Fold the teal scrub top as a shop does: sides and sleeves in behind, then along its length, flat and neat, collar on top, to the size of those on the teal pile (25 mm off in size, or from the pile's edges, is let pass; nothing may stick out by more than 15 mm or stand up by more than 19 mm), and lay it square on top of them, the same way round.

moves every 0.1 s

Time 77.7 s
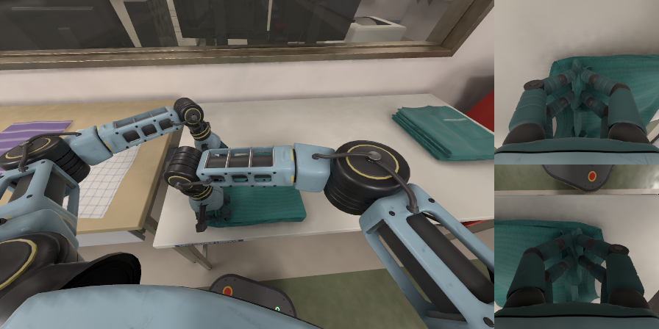C550 R477616302513599501401514491000t518490628i519506627m481509628r481491628e544551286 L473617353526597502596474509001t519511628i519493627m481492628r481510629e401561302 E515550

R501499499500500504500t500520489i500472480m500469479r500532478 L501499499500500506500t500479489i500528481m500530479r500468478
R501499499499500505500t500518491i500474483m500472482r500529481 L501498499500500507500t500481490i500526483m500528481r500470480
R501499499499500505500t500513495i500482490m500479489r500522488 L501498499500500507500t500486494i500519489m500521488r500477487
R501499499499500505500t500501500i500499499m500496498r500504498 L501498499500500507500t500499500i500502500m500503499r500495498
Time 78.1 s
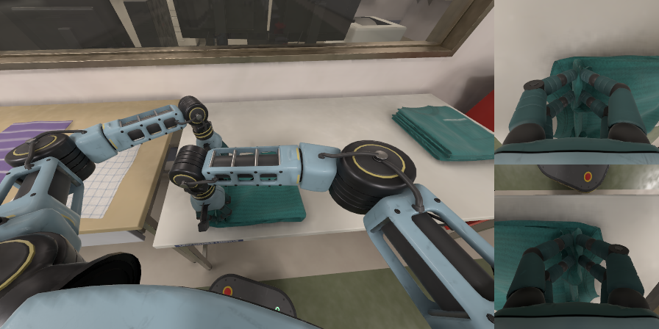C550 R477616301508600501401509491001t518489628i519506627m481509628r481491628e547551287 L473616353519598501598481509002t519511628i519493627m481492628r481510629e403561304 E515550

R501499499500500505500t500492502i500512503m500509502r500491502 L501499499500500507500t500508502i500489503m500490502r500508502
R501499499500500505500t500489503i500516504m500513503r500487503 L501499499499500507500t500511503i500485504m500486503r500512503
R501499499500500505500t500487503i500518504m500516503r500485503 L501499499499500507500t500513502i500483503m500484502r500515502
R501499499500500505500t500492501i500511501 L501498500499500507500t500508501i500489501m500490501r500510501
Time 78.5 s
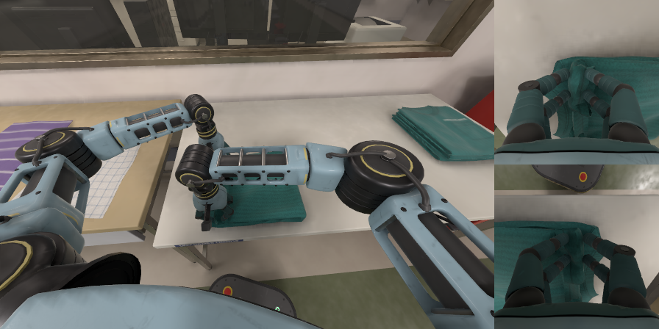C550 R477616301503600500400503491023t518480631i519520631m481519631r481481631e550552287 L473616353511599501599489509024t519521631i519481631m481480631r481519631e406561306 E515550

R501499499500500506500t500495500i500506500m500507500r500493500 L502498499500500507500t500505500m500494500r500506500
R501499499499500506500t500496500i500504500m500504500r500495500 L501498499500500508500t500505500i500495500m500495500r500505500
R501499499499500505500t500496500i500504500m500503500 L502499499500500508500r500504500
R501499499499500505500t500494500i500505500m500505500r500495500 L501499499500500507500t500505500i500494500m500494500r500506500
